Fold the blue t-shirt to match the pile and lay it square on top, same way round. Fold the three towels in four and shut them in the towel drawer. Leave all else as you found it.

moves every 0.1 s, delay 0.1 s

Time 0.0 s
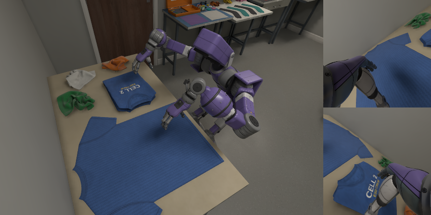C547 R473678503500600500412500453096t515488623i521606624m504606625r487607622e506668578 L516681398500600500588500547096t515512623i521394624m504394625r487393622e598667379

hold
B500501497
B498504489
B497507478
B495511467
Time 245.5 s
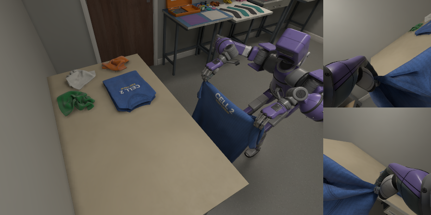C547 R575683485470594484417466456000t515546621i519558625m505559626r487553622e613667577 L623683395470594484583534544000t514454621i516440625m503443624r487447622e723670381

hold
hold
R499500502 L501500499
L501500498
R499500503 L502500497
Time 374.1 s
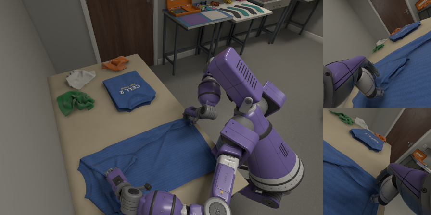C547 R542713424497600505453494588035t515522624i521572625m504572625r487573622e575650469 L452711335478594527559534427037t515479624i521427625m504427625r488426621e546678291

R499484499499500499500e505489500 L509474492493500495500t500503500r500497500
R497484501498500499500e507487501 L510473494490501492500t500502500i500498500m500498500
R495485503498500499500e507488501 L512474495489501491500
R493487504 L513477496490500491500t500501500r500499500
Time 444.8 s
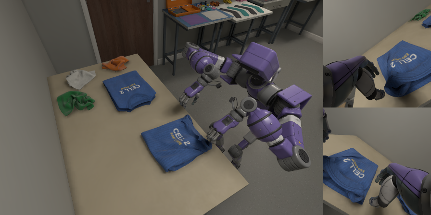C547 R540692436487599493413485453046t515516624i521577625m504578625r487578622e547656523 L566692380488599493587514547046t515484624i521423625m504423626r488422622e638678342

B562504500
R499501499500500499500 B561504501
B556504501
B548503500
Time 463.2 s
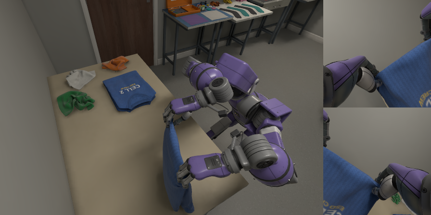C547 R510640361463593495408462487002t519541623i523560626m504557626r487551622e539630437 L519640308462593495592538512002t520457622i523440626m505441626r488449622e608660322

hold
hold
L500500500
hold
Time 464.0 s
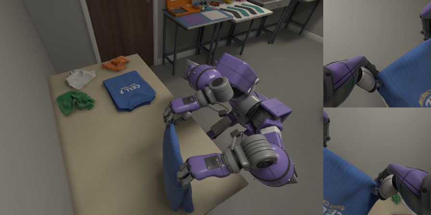C547 R510640361463593495408462487002t519541623i523560626m504557626r487551622e537633436 L519640308462593495592538512002t520457622i523440626m505441626r488449622e608660322

R500500500e496519488
Re497515492
hold
hold
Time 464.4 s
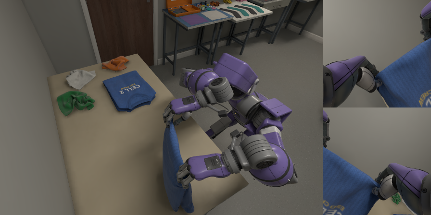C547 R510640361463593495408463487002t519541623i523560626m504557626r487551622e535640432 L519640308462593495592538513002t520457622i523440626m505441626r488449622e608660322

hold
hold
B499502496
B499505488
B499510478
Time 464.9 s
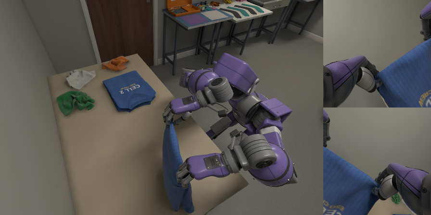C547 R510641361463593495408462488002t519541623i523560626m504557626r487551622e535640432 L518640309462593496592538512002t520457622i523440626m505441626r488449622e608660322

B499514469
B499518460
B499522452
B499525445
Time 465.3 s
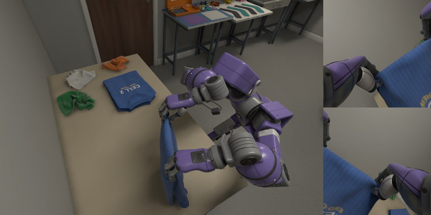C547 R505640368462593498407462496003t519541623i523560626m504557626r487551622e537640435 L509640315462593499593538503002t520457622i523440626m505441626r488449622e600660320

B499528438
B499531432
B499533425
B500535421
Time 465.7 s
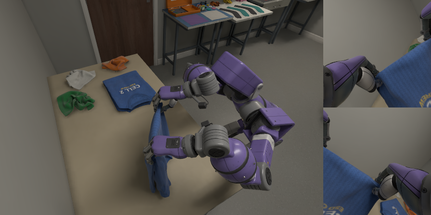C547 R499640380463593504408462511003t519541623i523560626m504557626r487551622e541640442 L494640327463593505592538489002t520457622i523440626m505441626r488449622e583660318

B500537418
B499539415
B499540412
B500539413
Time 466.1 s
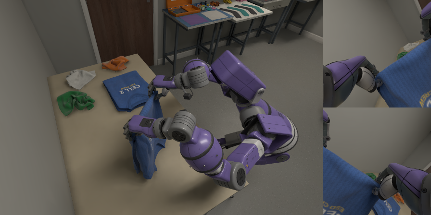C547 R493640402465593514414462535003t518541623i523560626m504557626r487551622e549640450 L474640352465593515586538465001t521457622i523440626m505442626r488449622e561660319

B500538414
B500538416
B499538415
B499536420
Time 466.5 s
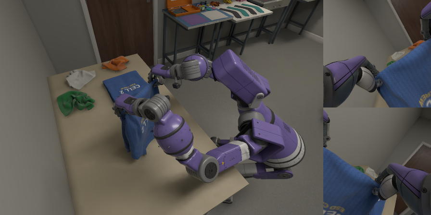C547 R492640423469593522425462555003t518541623i523560626m504557626r487551622e558640456 L462640379470593523574538445001t521457622i523440626m505442626r488449622e538660326

B499533426
B499531430
B499529435
B499526442
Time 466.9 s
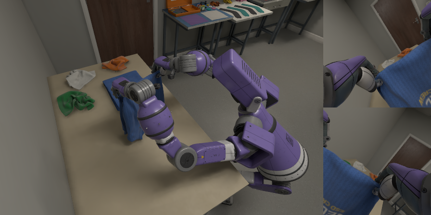C547 R496640441475593528438462569003t517541623i523560626m504557626r487551622e568640459 L457640404475593529561538431001t522457622i523440626m505442626r488449622e520660337

B499522451
B499519458
B499515468
B499511476
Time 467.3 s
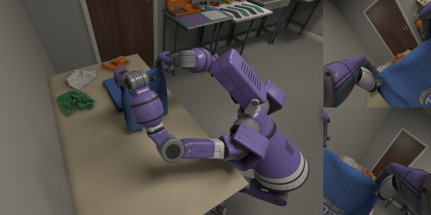C547 R500640450478593531447462576003t517541623i523560626m504557626r487551622e574640460 L457640419479593531552538424001t522457622i523440626m505443626r488449622e509660346

B500507484
hold
hold
hold
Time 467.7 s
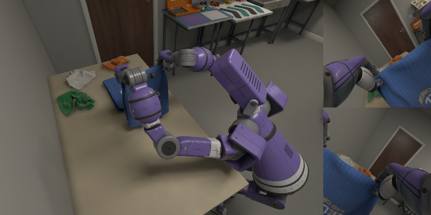C547 R501640455480593532451462579003t517541623i523560626m504557626r487551622e577640460 L457640425481593533548538421001t522457622i523440626m505443626r488449622e505660350

hold
hold
hold
hold
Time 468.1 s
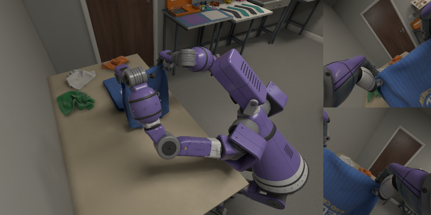C547 R502640454480593532451462579003t517541623i523560626m504557626r487551622e577640460 L457640425481593533548538421001t522457622i523440626m505443626r488449622e506660349

hold
hold
hold
hold
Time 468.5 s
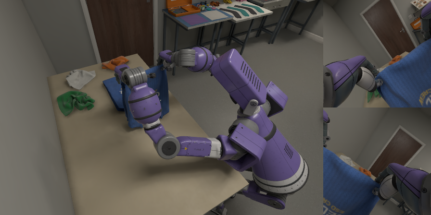C547 R502640454480593532451462579003t517541623i523560626m504557626r487551622e577640460 L457640425481593533548538421001t522457622i523440626m505443626r488449622e506660349

hold
hold
hold
hold
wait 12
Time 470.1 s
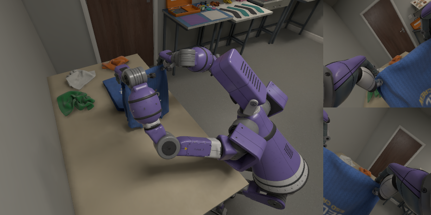C547 R502640454480593532451462579003t517541623i523560626m504557626r487551622e577640460 L457640425481593533548538421001t522457622i523440626m505443626r488449622e506660349

hold
hold
hold
hold
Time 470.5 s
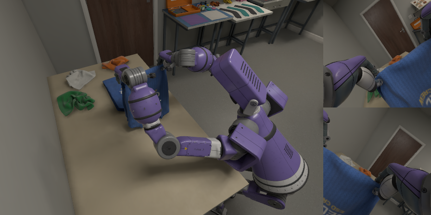C547 R502640454480593532451462579003t517541623i523560626m504557626r487551622e577640460 L457640425481593533548538421001t522457622i523440626m505443626r488449622e506660349

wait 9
B501499500
B503498500
B505498500
B506498500
B507497500
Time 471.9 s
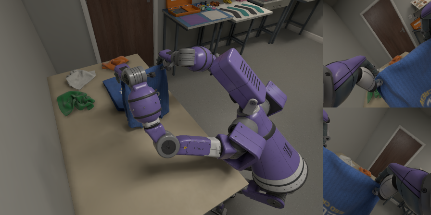C547 R501640456480593532451462579003t517541623i523560626m504557626r487551622e576640461 L457640426481593533548538421001t522457622i523440626m505443626r488449622e505660351

B508496500
B510496500
B511495500
B512495500
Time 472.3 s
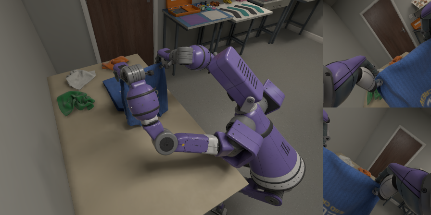C547 R500640459480593532451462579003t517541623i523560626m504557626r487551622e574640464 L455640429481593533548538421001t522457622i523440626m505443626r488449622e503660354

B513494500
B513494500
B514494500
B515493500
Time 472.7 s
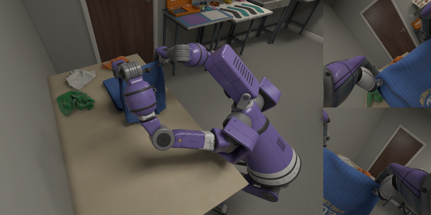C547 R497640464480593532451462579003t517541623i523560626m504557626r487551622e572640469 L452640434481593533548538421001t522457622i523440626m505443626r488449622e501660359

B515493500
B516493500
B516493500
B516493500
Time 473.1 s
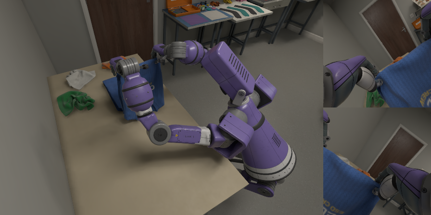C547 R493640470480593532451462579003t517541623i523560626m504557626r487551622e569640475 L449640441481593533548538421001t522457622i523440626m505443626r488449622e498660365

B516493500
B516493500
B516493500
B516493500
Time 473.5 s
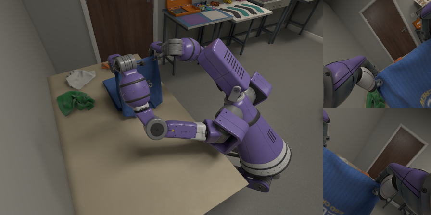C547 R490640476480593532451462579003t517541623i523560626m504557626r487551622e565640482 L446640447481593533548538421001t522457622i523440626m505443626r488449622e494660371

B515493500
B514493500
B513494500
B513495500
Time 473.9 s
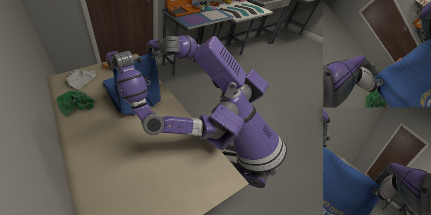C547 R487640483480593532451462579003t517541623i523560626m504557626r487551622e562640488 L442640453481593533548538421001t522457622i523440626m505443626r488449622e491660377

B512495500
B511495500
B510495500
B508496500
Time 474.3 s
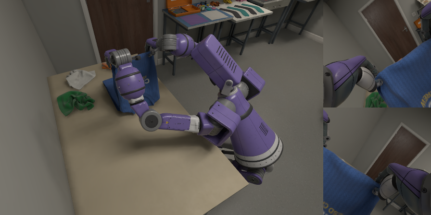C547 R484640487480593532451462579003t517541623i523560626m504557626r487551622e559640492 L440640458481593533548538421001t522457622i523440626m505443626r488449622e488660382

B507497500
B506498500
B505498500
hold
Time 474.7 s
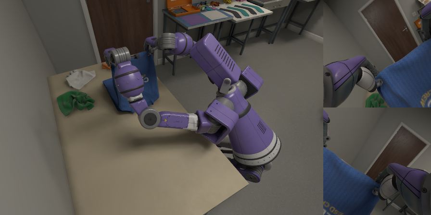C547 R483640490480593532451462579003t517541623i523560626m504557626r487551622e558640495 L438640461481593533548538421001t522457622i523440626m505443626r488449622e487660385

B501499500
hold
hold
hold
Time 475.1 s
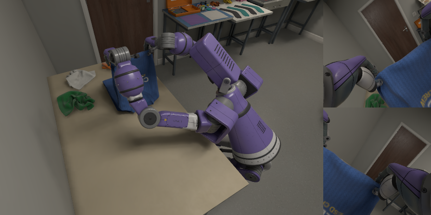C547 R482640490480593532451462579003t517541623i523560626m504557626r487551622e557640496 L438640461481593533548538421001t522457622i523440626m505443626r488449622e486660386

hold
hold
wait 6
R499501502 L499501502
R497503504e502498502 L498503504
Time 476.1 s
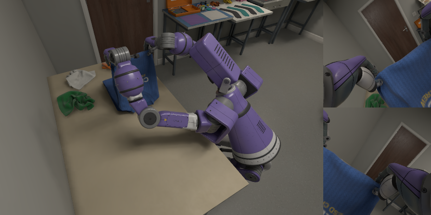C547 R482640491480593532451462579003t517541623i523560626m504557626r487551622e557640496 L438640461481593533548538421001t522457622i523440626m505443626r488449622e486660386

R496505507e502497503 L496505506499500500500
R495506509499501499500e503498503 L495506508
R493507511e502498502 L494507510499500499500
R492509513e503498504 L493509512499501499500
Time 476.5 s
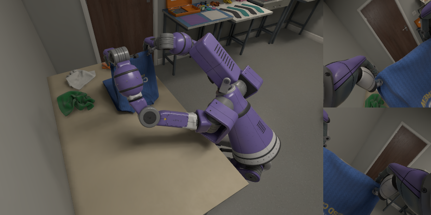C547 R481642492480593532451462579003t517541623i523560626m504557626r487551622e558640497 L437642463481593532548537421001t522457622i523440626m505443626r488449622e486660387

R492510514499500500500e503497505 L492510512498501500500
R492511514498500500500e503497505 L492511513
R492511514498501499500e504497503 L493511513499500500500
R492511514e502498502 L492512513499500499500
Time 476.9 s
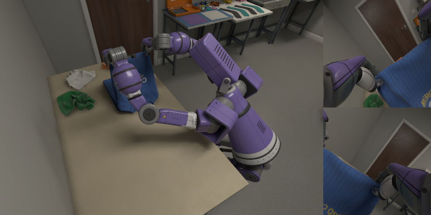C547 R478646498482594530451465580003t517541623i523560626m504557626r487551622e559639499 L434646468482594530548535420001t522457622i523440626m505443626r488449622e486660392

R492511513499500500500e502498503 L492511512499500499500
R492512512499500500500e502499503 L492511513
R492512513 L493512513499500500500
R493512512499500499500 L493513512
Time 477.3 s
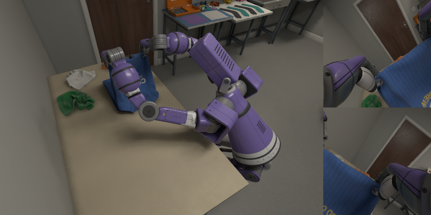C547 R474651504483594529452466581003t517541623i523560626m504557626r487551622e560638500 L430651474483594529548534419001t522457622i523440626m505443626r488449622e486661396

R493513513 L492513512499500499500
R493512512499500500500 L492513512
R493512512499500500500 L493512512499500500500
R493513512 L493513512499500500500
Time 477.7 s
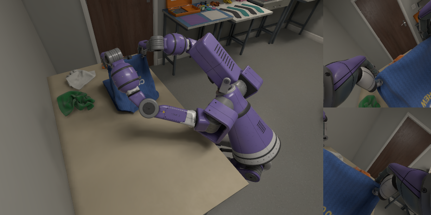C547 R471656509484595528451468581003t517541623i523560626m504557626r487551622e559641501 L427656479484595527549532419001t522457622i523440626m505443626r488449622e486662401

R493513512499500499500 L493513512498500500500
R493514512498500499500 L493514512498500499500
R493514512498500499500 L493513512
R493513512 L493513512499500499500
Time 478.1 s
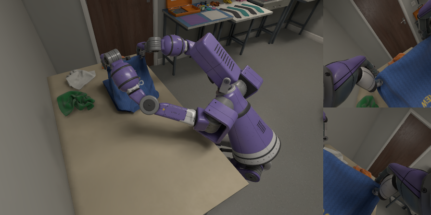C547 R468662514485595526451470582003t517541623i523560626m504557626r487551622e558644502 L425662483485596525549530418001t522457622i523440626m505443626r488449622e487662407

R493513511499500500500 L493513512
R493514511498500499500 L493514511499500499500
R494512510 L494512510498500500500
R495511507t503534481 L495510508
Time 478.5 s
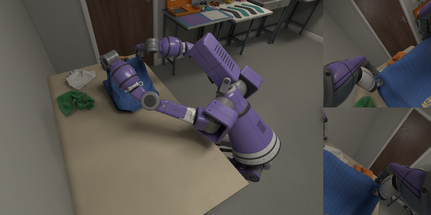C547 R466667518486596524451472582003t517540623i523560626m504557626r487551622e557647502 L422667488486596524549528418001t522458622i523440626m505443626r488449622e488662413

R497508505500500500500 L497507506499499500500
R497505504499500500500 L498505504
L499502502
hold
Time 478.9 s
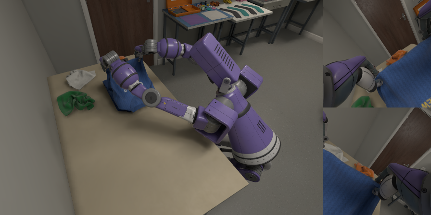C547 R464671521487597522450474583003t517540623i523560626m504557626r487551622e556649502 L420671491486597522550526417001t522458622i523440626m505443626r488449622e490661417

L500500500
hold
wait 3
R501500500 L500500499
R501500499 L501500498 B501499500
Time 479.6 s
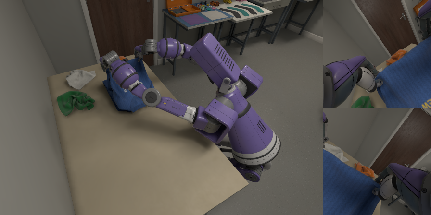C547 R464671521486597522450474583003t517540623i523560626m504557626r487551622e556649502 L420671491486597522550526417001t522458622i523440626m505443626r488449622e490661417

R502500497 L502500497 B503499500
R502500496 L502500496 B504499500
R502500496 L502501495500501499500 B505498500
R503500494 L503500494 B506497500
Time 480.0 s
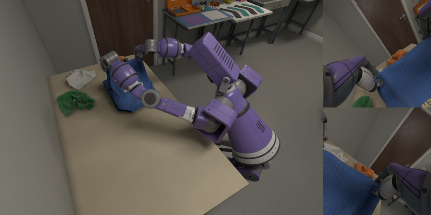C547 R464671521486597522450474583003t517540623i523560626m504557626r487551622e556649503 L420671491486597522550526417001t522458622i523440626m505443626r488449622e488662416

R504500493 L504499494 B508497500
R505500493 L504499493 B509497499
R505500491 L504501491 B509497499
R505500490 L506501490 B510496500
